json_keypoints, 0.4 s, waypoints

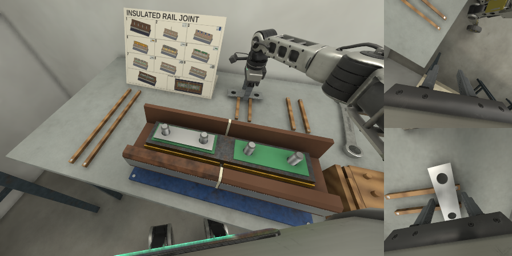R 593 -315 27, 0 0 -100, 95 -30 0, 64. L 301 440 231, -1 0 -100, -100 0 1, 44. Base. Head -8 53. Camera 114 -10 444, 60 -8 -79, -14 -99 0
{"right": {"points": [593.1, -315.0, 146.7, 553.4, -302.5, 26.6, 633.1, -328.0, 26.8]}, "left": {"points": [301.7, 440.4, 351.3, 268.9, 440.2, 231.4, 333.1, 440.1, 231.1]}, "base": [0.0, 0.0, 0.000], "head": [-0.140, 0.919]}

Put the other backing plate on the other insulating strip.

{"right": {"points": [593.0, -314.2, 143.6, 553.5, -301.7, 23.5, 633.1, -327.1, 23.8]}, "left": {"points": [301.7, 440.4, 351.2, 268.9, 440.3, 231.4, 333.1, 440.2, 231.0]}}
